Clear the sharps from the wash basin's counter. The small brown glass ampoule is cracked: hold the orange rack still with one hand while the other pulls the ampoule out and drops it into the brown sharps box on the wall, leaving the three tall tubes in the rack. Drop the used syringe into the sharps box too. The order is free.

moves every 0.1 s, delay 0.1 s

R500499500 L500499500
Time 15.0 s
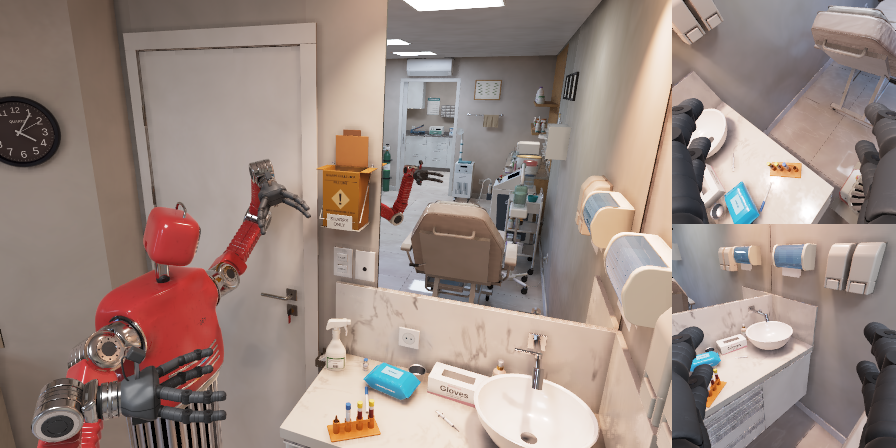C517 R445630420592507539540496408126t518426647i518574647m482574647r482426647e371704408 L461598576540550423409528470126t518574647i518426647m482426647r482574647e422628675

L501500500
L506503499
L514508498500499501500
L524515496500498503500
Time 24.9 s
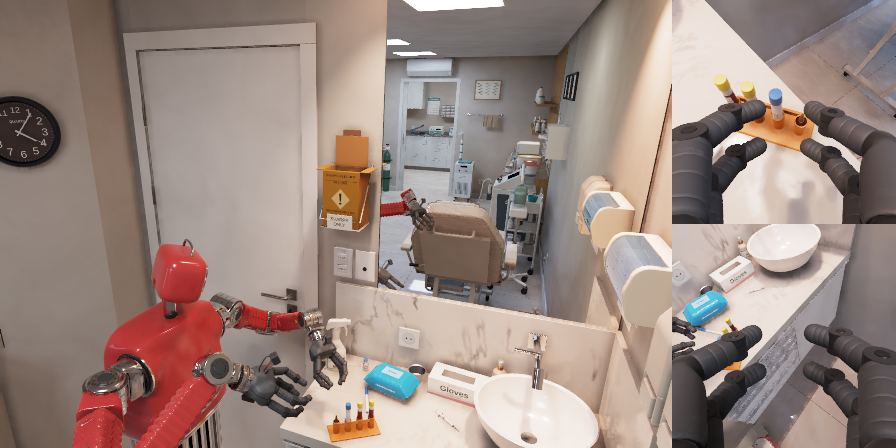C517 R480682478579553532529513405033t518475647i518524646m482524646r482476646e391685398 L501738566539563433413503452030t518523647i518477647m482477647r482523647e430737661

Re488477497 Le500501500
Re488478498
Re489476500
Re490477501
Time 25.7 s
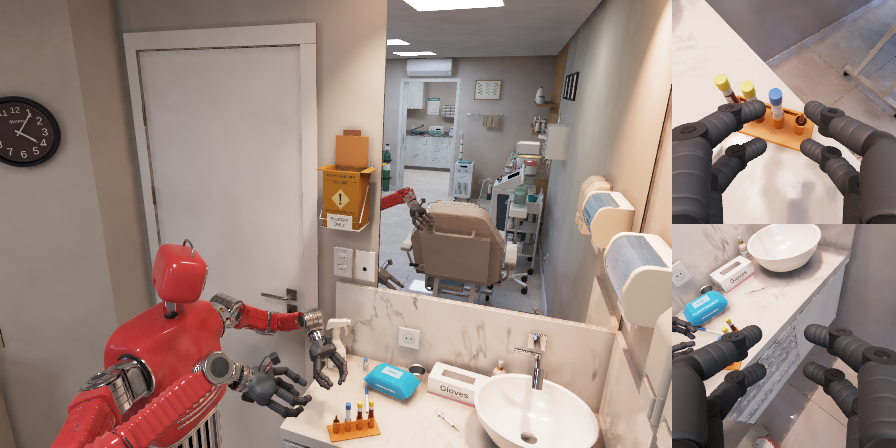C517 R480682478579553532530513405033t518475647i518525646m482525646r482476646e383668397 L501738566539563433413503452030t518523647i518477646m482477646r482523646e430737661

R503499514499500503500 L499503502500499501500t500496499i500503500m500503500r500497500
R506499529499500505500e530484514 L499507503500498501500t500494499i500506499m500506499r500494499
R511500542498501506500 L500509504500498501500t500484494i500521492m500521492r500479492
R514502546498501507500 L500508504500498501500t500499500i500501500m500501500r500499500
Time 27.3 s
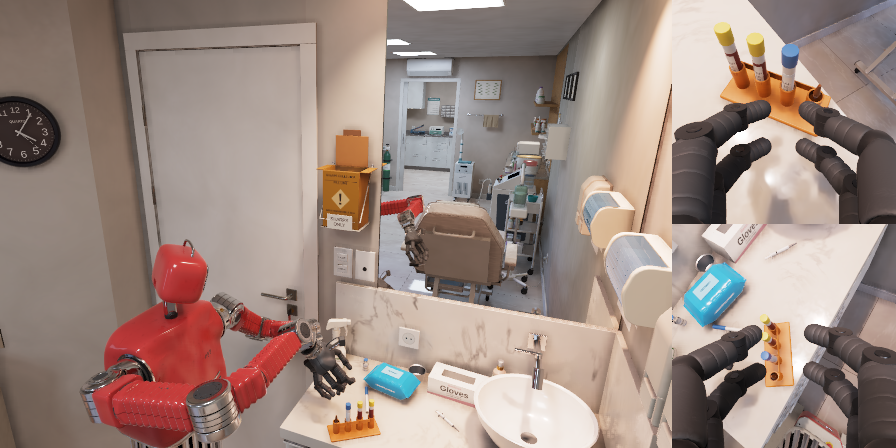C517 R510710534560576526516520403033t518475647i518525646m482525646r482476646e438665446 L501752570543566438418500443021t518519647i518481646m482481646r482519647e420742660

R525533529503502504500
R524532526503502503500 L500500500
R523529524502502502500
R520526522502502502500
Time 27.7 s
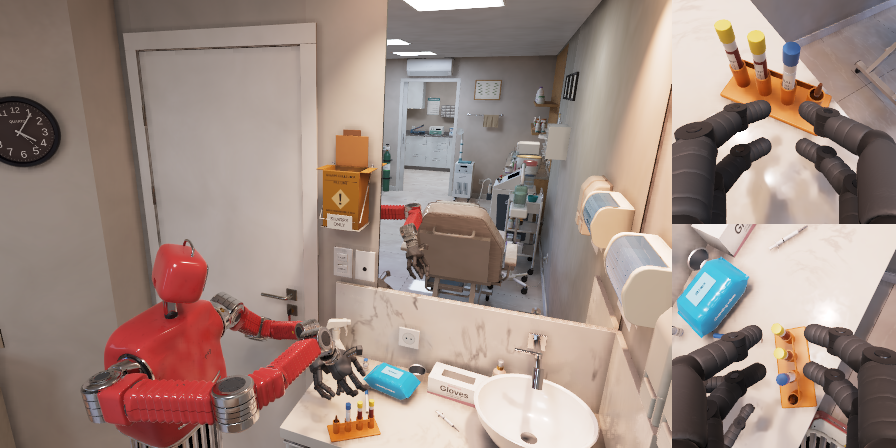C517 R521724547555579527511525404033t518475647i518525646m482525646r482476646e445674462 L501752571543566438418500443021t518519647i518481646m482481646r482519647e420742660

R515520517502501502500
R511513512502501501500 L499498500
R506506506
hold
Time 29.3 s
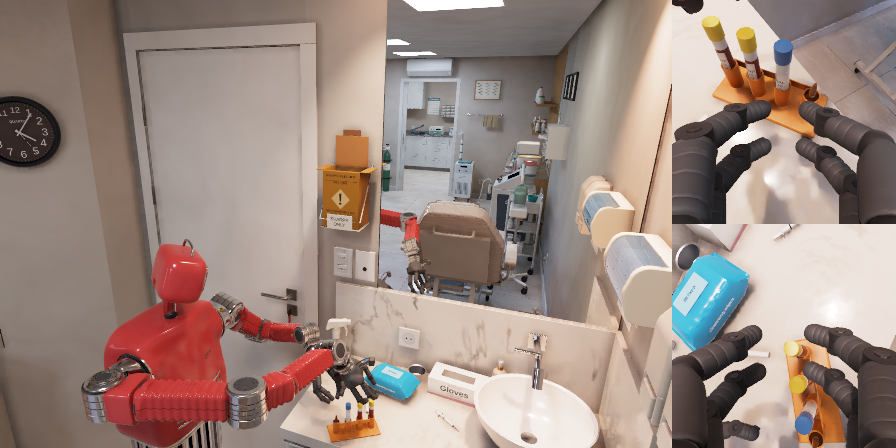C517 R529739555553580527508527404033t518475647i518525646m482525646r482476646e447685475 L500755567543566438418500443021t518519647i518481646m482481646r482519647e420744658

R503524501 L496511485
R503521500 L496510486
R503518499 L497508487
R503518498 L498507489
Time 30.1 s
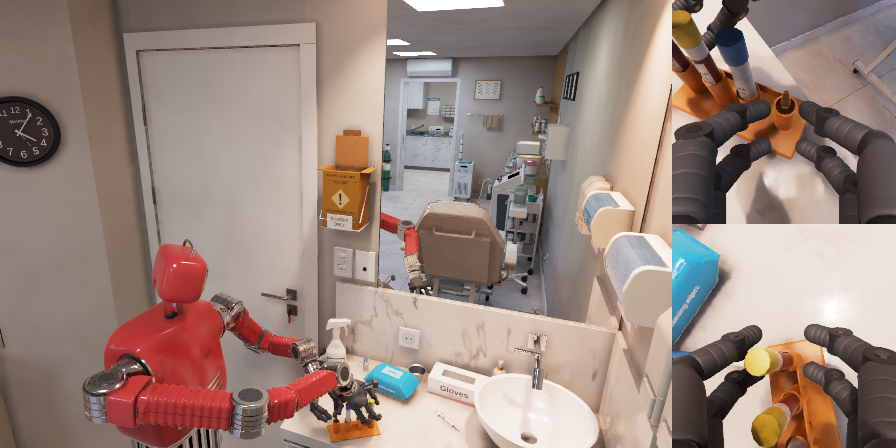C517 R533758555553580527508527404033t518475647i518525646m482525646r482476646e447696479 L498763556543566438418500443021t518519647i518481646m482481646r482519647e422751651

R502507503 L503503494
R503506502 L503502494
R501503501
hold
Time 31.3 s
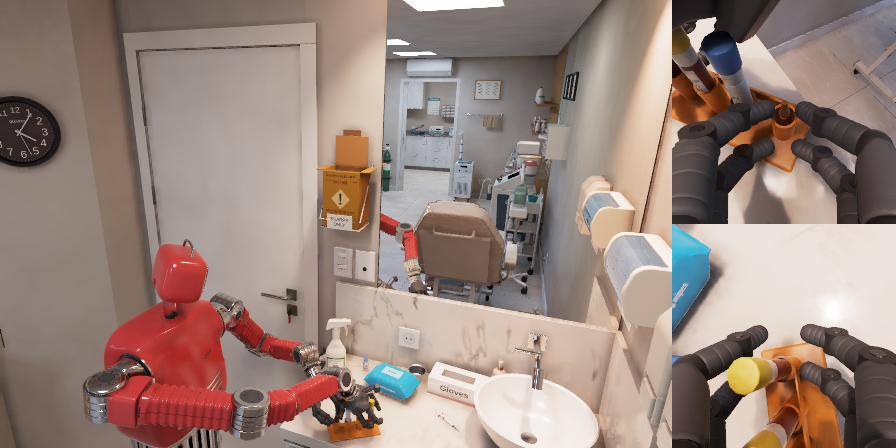C517 R534763556553580527508527404025t518480646i518521646m482521646r482479646e447699482 L500765554543566438418500443014t518516646i518485646m482485646r482514645e423753648

Ri500496500m500495500r500504500 Lt500500501i500500501m500500501r500500501
Rt500502500i500496499m500495499r500504499 Lt500498499i500503499m500503499r500497499
Rt500506497i500490496m500488495r500512495 Lt500502501i500498501m500497501r500505501
Rt500511495i500483493m500481492r500519492 Lm500498501
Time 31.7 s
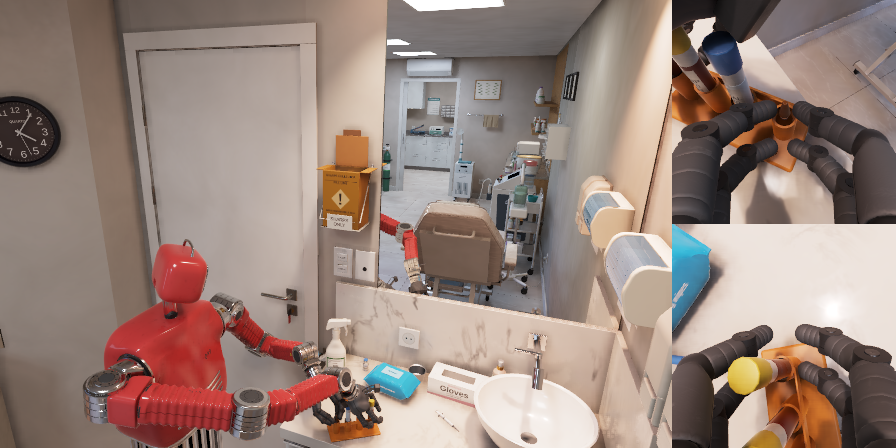C517 R534763556553580527508527404016t518484646i518517646m482519647r482481647e447699482 L500765554543566438418500443012t518515646i518486646m482487646r482512646e423753648

Rt500511495i500484493m500479491r500521491 Lt500500501m500499501r500500501
Lt500496501m500503501r500496501
Rt500501500i500498499m500484494r500516494 Lt500495500m500505500r500496500
Rt500494502i500508503m500494498r500506498 Lt500494500m500505500r500495500
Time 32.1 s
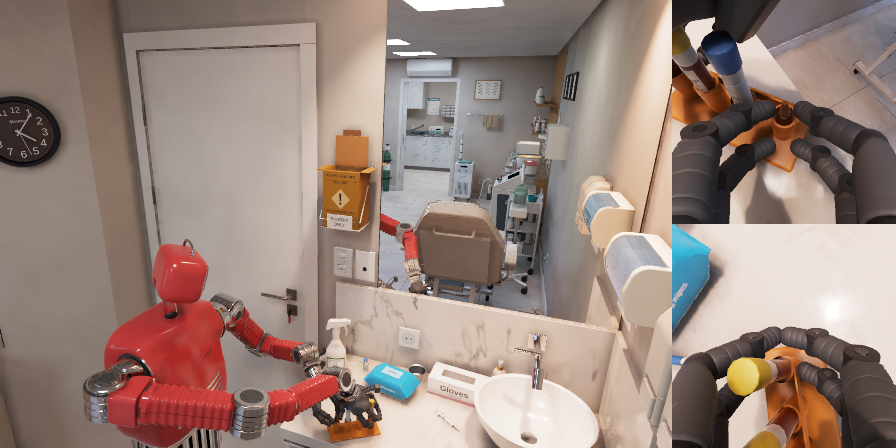C517 R534763556553580527508527404000t518492643i518505641m482518646r482482646e447699482 L500765554543566438418500443013t518514647i518485646m482486647r482513647e423753648

Rt500492503i500511504m500497499r500503499 Lt500494500m500505500r500494500
Lt500495500m500505500
Rt500501499i500499499m500489496r500511496 Lt500499500m500505500r500495500
Rt500509496i500487495m500481493r500518493 Lt500496498i500503499m500503498r500497498
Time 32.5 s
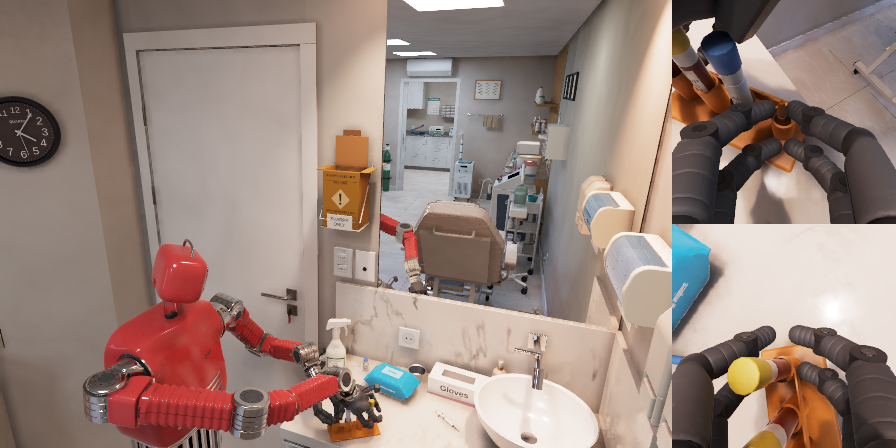C517 R534763556553580527508527404012t518485645i518513645m482519646r482481646e447699482 L500765553543566438418500443007t518508648i518485646m482492647r482507647e423753648

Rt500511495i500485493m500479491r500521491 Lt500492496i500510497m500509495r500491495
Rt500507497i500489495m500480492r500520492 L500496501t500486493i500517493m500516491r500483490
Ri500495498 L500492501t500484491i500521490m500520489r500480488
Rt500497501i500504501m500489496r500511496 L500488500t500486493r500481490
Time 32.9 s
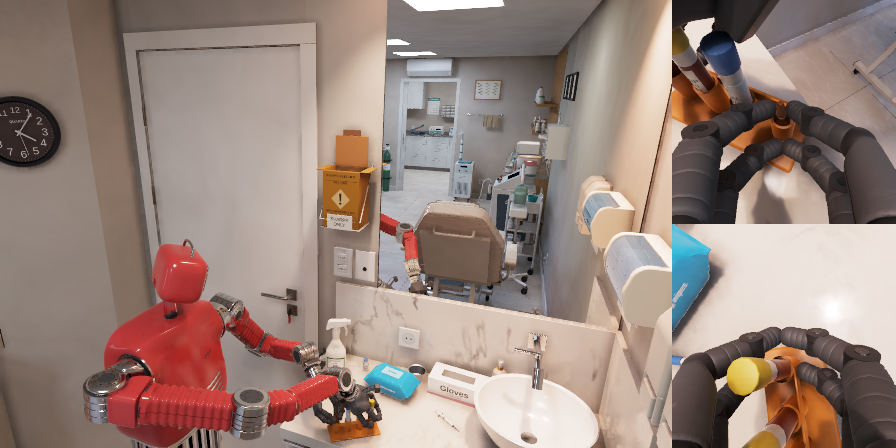C517 R534763556553580527508527404000t518492642i518505641m482518646r482482646e447699482 L500765554543566438418500443001t518506646i518489645m482494646r482505646e424752648

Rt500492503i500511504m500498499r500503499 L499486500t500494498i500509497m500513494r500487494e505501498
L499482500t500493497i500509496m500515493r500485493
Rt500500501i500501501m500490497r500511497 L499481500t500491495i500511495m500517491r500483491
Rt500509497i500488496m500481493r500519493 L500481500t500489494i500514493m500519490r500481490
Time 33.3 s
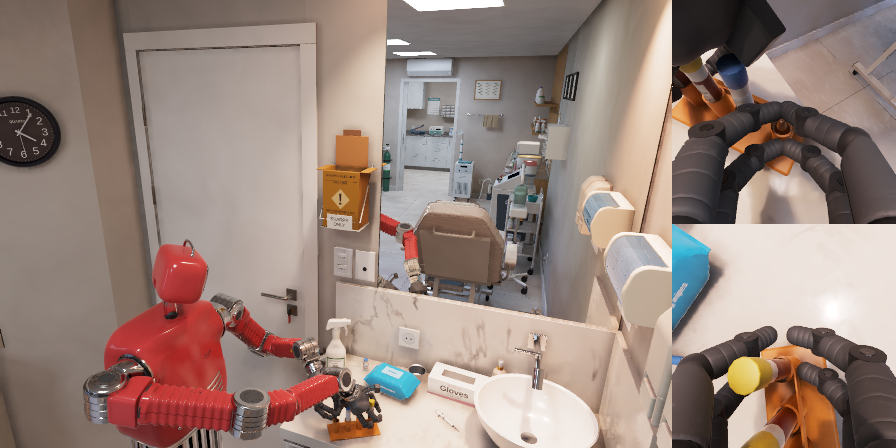C517 R534763556553580527508527404010t518486645i518512644m482519646r482481646e447699482 L500759554543566438418500443000t519502645i518493644m482494645r482505646e426752648

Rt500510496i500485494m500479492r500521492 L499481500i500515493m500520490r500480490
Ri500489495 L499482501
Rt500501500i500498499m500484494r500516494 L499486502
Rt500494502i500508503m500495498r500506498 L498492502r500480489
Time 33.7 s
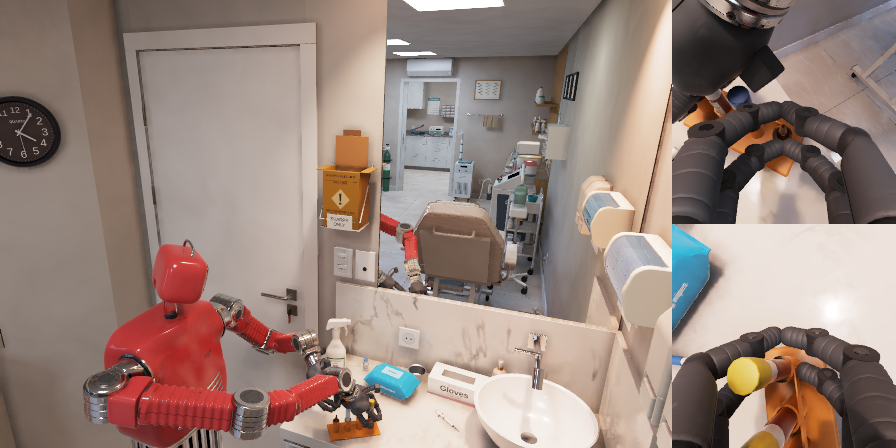C517 R534763556553580527508527404000t518492643i518505641m482518646r482482646e447699482 L500752554543566438418500443000t519503645i518492644m482494646r482505646e431750649

Rt500492503i500511504m500497499r500503499
Lt500495497i500507497m500511494r500489494
Rt500501499i500499499m500489496r500510496 L500499500t500501500i500498501m500503499r500497499
Rt500509496i500488494m500481493r500518492
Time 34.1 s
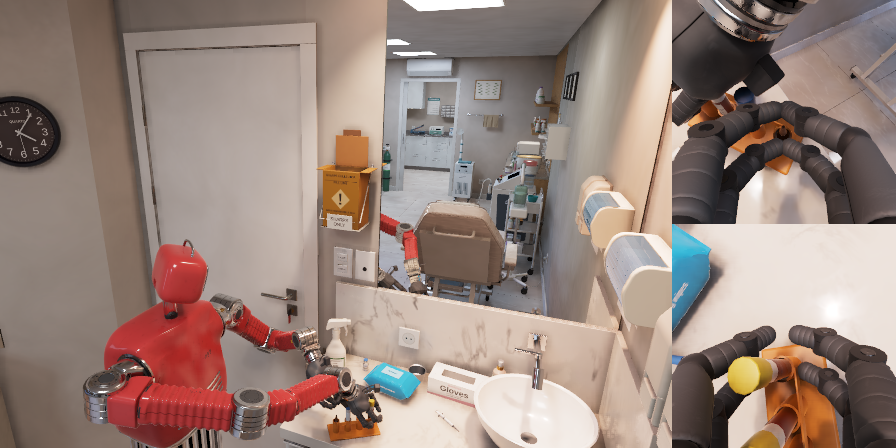C517 R534763556553580527508527404012t518485645i518513645m482519646r482481646e447699482 L500750554543566438418500443000t519503645i518492644m482494646r482505646e431749649

Rt500511495i500485493m500480492r500520491 Lm500503498r500497498
Rt500507497i500489495m500480492r500520492 Lm500503498r500497498
Ri500495498 Lt500494497i500508496m500511494r500489494
Rt500496502i500505503m500491497r500510497 Lt500495497i500507496m500509495r500491495
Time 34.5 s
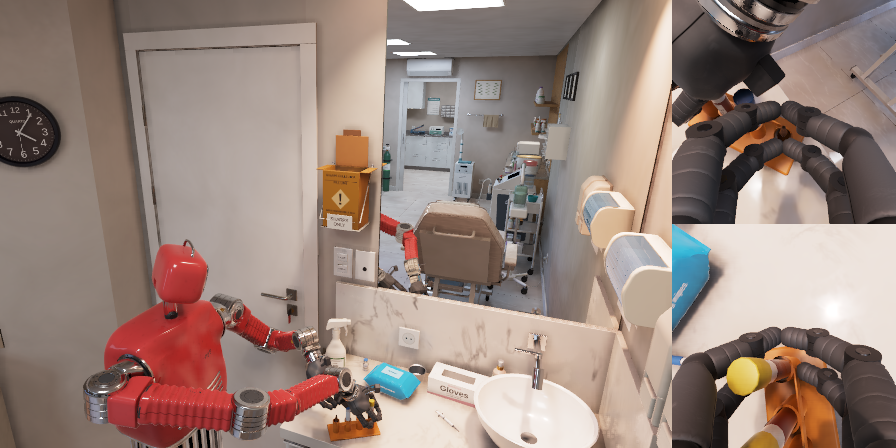C517 R534763556553580527508527404000t518492642i518505641m482518645r482482646e447699482 L500750554543566438418500443000t519504645i518490645m482493646r482506646e431749649

Rt500492504i500511505m500498500r500503500 Lt500503499i500500499m500500498r500501498
Rr500503499 Lt500513501i500492502m500489501r500512501
Rt500501500i500501500m500490497r500511496 Lt500516502i500489503m500486502r500516502
Rt500509496i500488494m500481492r500519492 Lt500512502i500491502r500513502
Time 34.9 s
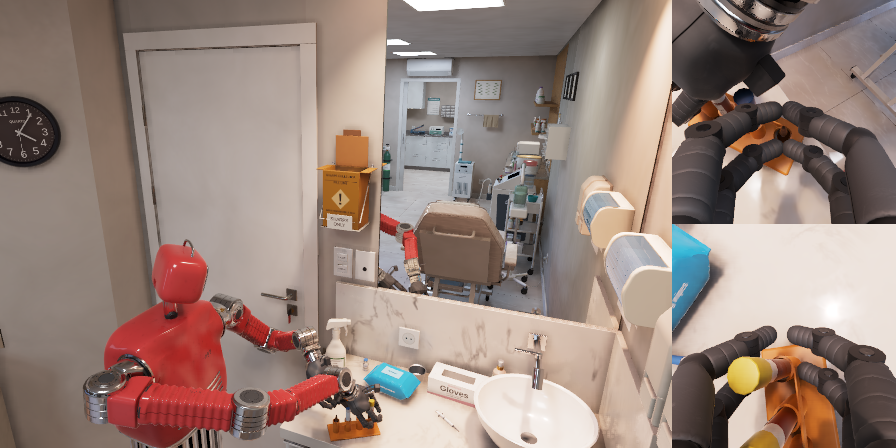C517 R534763556553580527508527404010t518486645i518512645m482519646r482481646e447699482 L500750554543566438418500443001t519507645i518490644m482492644r482508645e431749649

Rt500511495i500485493m500479491r500521491 Li500495501r500507501
Rt500507497i500489495m500480492r500520492 Lm500498500r500502500
Rt500501500i500498500m500484495r500516494
Rt500494502i500508503m500495498r500506498 L499501501m500501500r500499500
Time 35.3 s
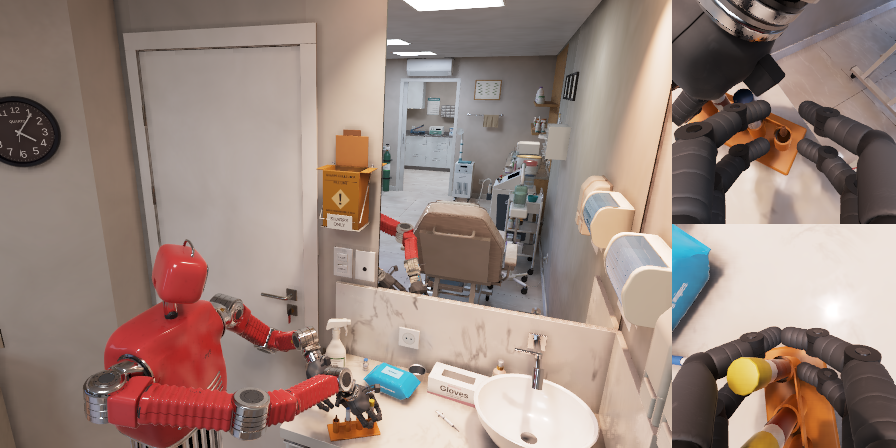C517 R534763556553580527508527404000t518493643i518505641m482518646r482482646e447699482 L500750554543566438418500443022t519519647i518481646m482480647r482520647e431749649

Rt500492502i500511504m500497499r500503499 L498507503
Rt500493502m500497499 L498512503
Rt500501500i500499500m500489497r500511497 L498514502t500499500i500501500m500501500r500499500
Rt500509497i500487495m500481493r500519493 L498516500
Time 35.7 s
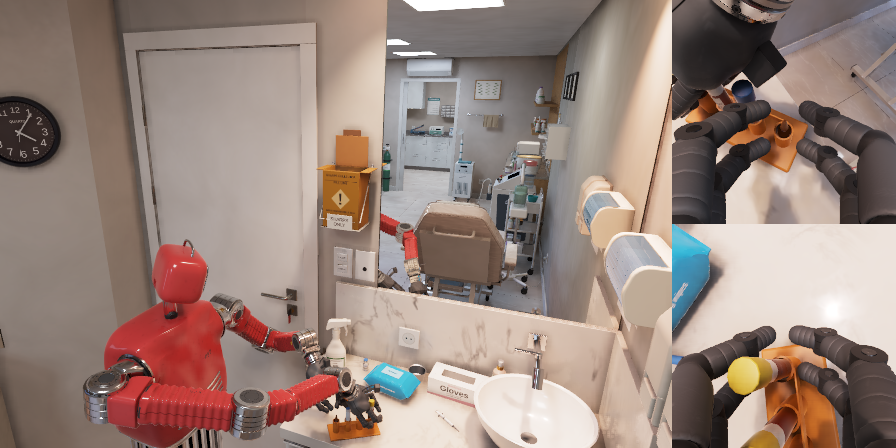C517 R534763556553580527508527404012t518486645i518513644m482519646r482481646e447699482 L500753555543566438418500443022t519519647i518481647m482481647r482519647e429750650

Rt500511496i500485494m500479492r500520492 L499516499
Rt500507497m500480492 L500515499e490507495
Ri500495497 L500514498
Rt500497501i500503501m500490496r500511496 L500512498
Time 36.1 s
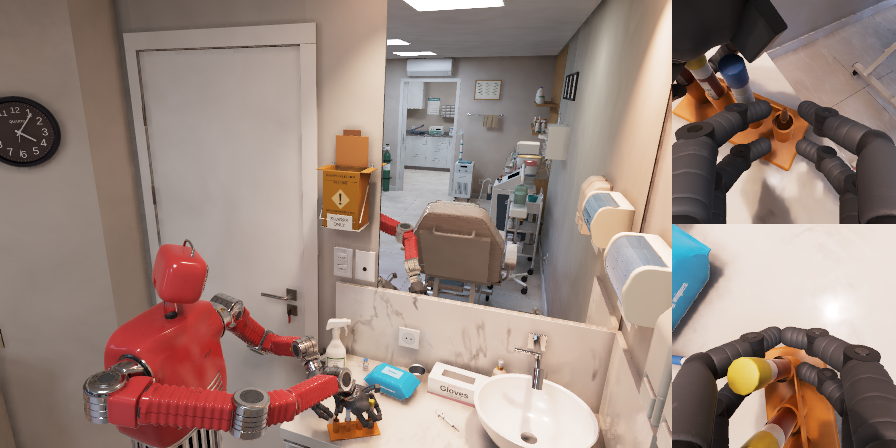C517 R534763556553580527508527404000t518492643i518505641m482518646r482482646e447699482 L500761555543566438418500443020t519518647i518482646m482481647r482519647e424752649

Rt500492503i500511504m500498499r500503499 L500508499
L500504500
Rt500499500i500501501m500490497r500510496
Rt500508496i500489495m500481493r500518492
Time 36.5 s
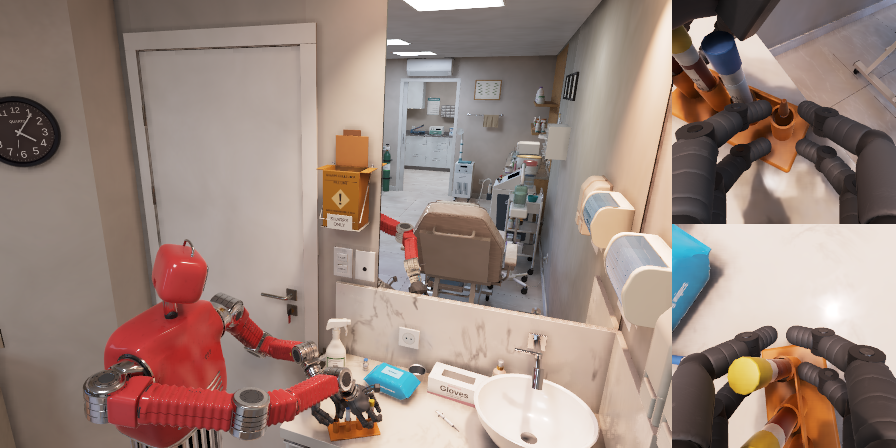C517 R534763556553580527508527404010t518486645i518512644m482519646r482481646e447699482 L500765554543566438418500443020t519518647i518482646m482481647r482519647e422753648

Rt500511496i500485494m500479492r500520492
Rt500507497i500489495r500520492
Ri500495498 Lt500497500i500503500m500503500r500496500
Rt500497501i500503501m500490496r500511496 L500497499t500497499i500504499m500505499r500495499
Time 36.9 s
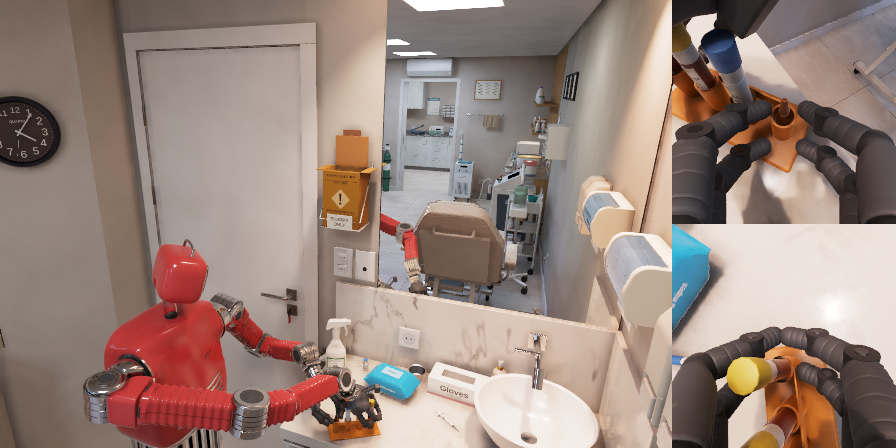C517 R534763556553580527508527404000t518492643i518505641m482518646r482482646e447699482 L500765554543566438418500443020t519518647i518482646m482481647r482519647e422753648

Rt500492503i500511504m500498499r500503499 Lt500491497i500512496m500512496r500488496
Lt500498500i500502500m500502500r500498500
Rt500497501i500505502m500494498r500507498 Lt500497501i500502501m500502501r500497501
Rt500506498i500492497m500485495r500515495 Lt500499502i500500502m500500502r500500502
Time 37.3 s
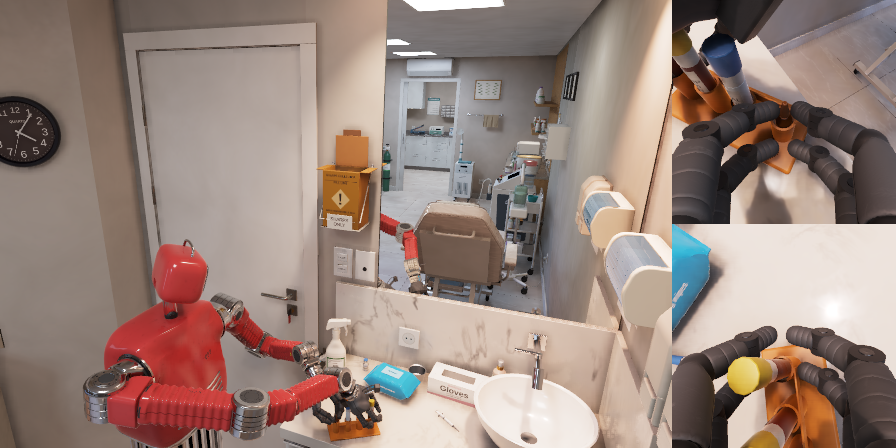C517 R534763556553580527508527404010t518486645i518512644m482519646r482481646e447699482 L500765554543566438418500443006t519512645i518490644m482489644r482510644e423753648

Rt500511495i500485493m500479492r500521492 Lt500496501i500503501m500503501r500497501
Rt500509496i500487494r500520492 Lt500495500i500504500m500504500r500495500
Ri500493497 Lt500494500i500505500m500505500r500495500
Rt500497502i500503502m500489497r500511497 Lt500499500i500500499m500505500r500495500
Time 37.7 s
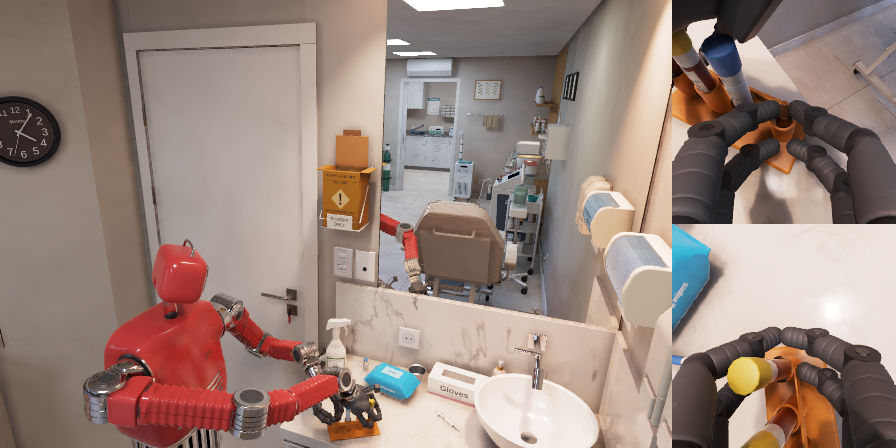C517 R534763556553580527508527404000t518492642i518505641m482518645r482482646e447699482 L500765554543566438418500443004t519510647i518490647m482490647r482510647e423753648

Rt500492503i500511504m500497499r500503499 Li500500499m500505500r500496500
Rm500497500 Lt500491496i500512495m500509496r500490496
Rt500497501i500505502m500494498r500507498 Lt500483492i500523490m500519489r500480489
Rt500506498i500492497m500485495r500515494 Lt500478488i500530483m500527482r500472482
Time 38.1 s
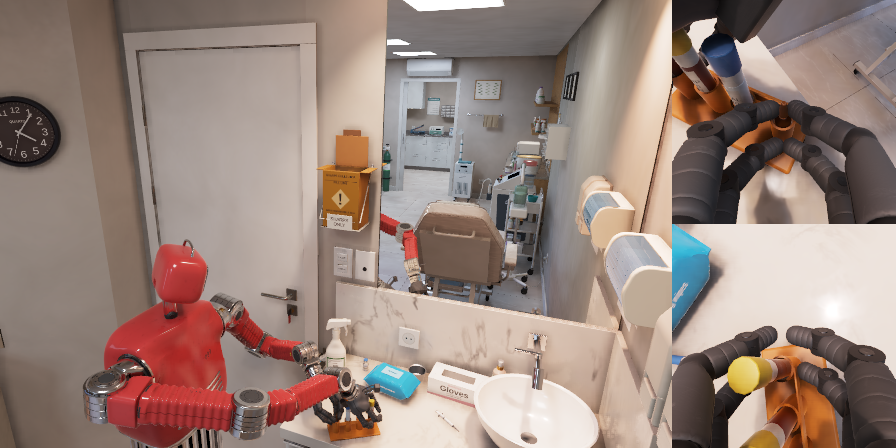C517 R534763556553580527508527404010t518486645i518512644m482519646r482481646e447699482 L500765554543566438418500443003t519508647i518489646m482493647r482506647e423753648

Rt500511496i500485494m500479492r500521492
Rt500509496m500480492r500520491 Lt499485492i500521488m500523487r500476486
Ri500493497 Lt499488494i500518491m500518490r500480489
Rt500497501i500503501m500490496r500511496
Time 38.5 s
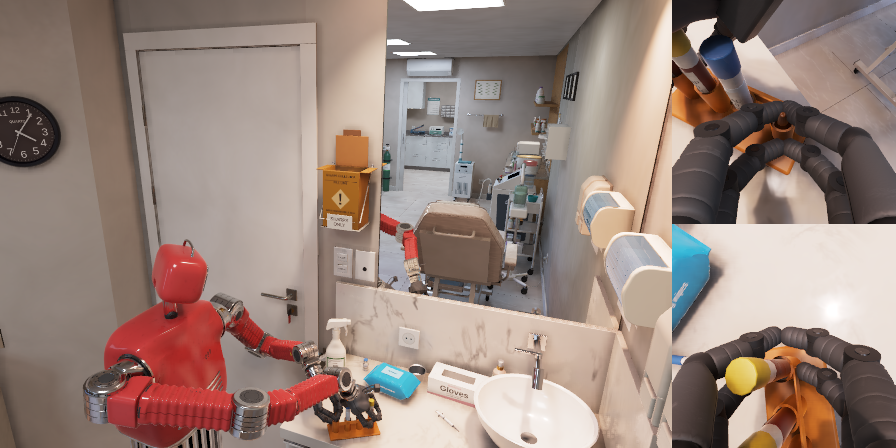C517 R534763556553580527508527404000t518492643i518505641m482517646r482482646e447699482 L500765554543566439418500443000t519503645i518494645m482495645r482505646e423753648

Rt500492503i500511504m500498499r500503499
Lt500493496i500512494m500512494r500488494
Rt500498500i500503501m500491497r500509497 Lt500500499i500502500m500501500r500499500
Rt500507497i500490496m500483494r500517494 Lt500503500i500498500m500498500r500502500
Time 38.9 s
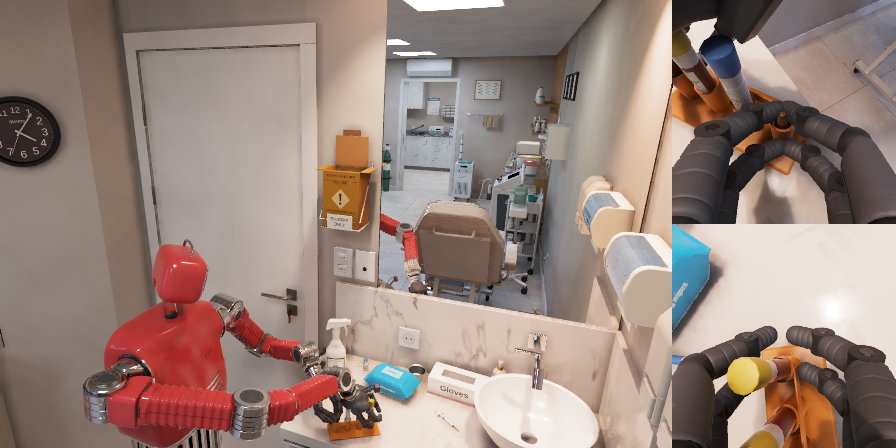C517 R534763556553580527508527404010t518486645i518512644m482519646r482481646e447699482 L500765554543566439418500443000t519503646i518494646m482494645r482505646e423753648

Rt500511495i500485493m500480492r500521491 Lt500503500i500497500m500497500r500503500
Rt500508497i500488495r500520492 Lt500503501i500497500m500498500
Ri500494498 Lt500503500i500497500m500498500r500502500
Rt500498501i500502501m500488496r500513495 Lt500505500i500495500m500495500r500505500
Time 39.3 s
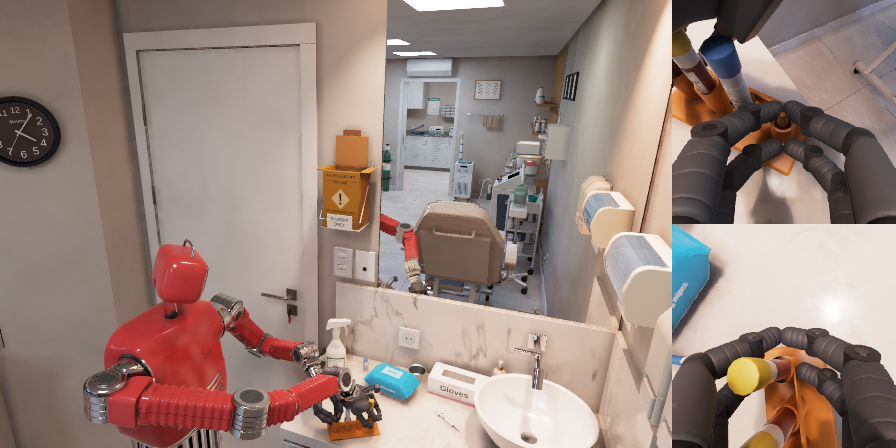C517 R534763556553580527508527404000t518492642i518505641m482518645r482482646e447699482 L500765554543566438418500443000t519507646i518491646m482492646r482508646e423753648

Rt500492503i500511504m500498500r500503499 Lt500508500i500492500m500492500r500508500
Li500494501m500494501
Rt500498501i500503501m500491497r500509497
Rt500507497i500490496m500483493r500517493 L499499501i500499500
